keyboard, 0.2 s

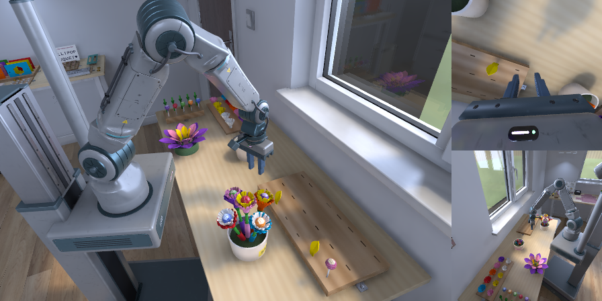R 50 608 721, 1 100 2, -70 -1 71, 32. Base. Camera 704, -5 59 81, 100 9 0

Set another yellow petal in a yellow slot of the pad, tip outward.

> d37 f6 s38 e13
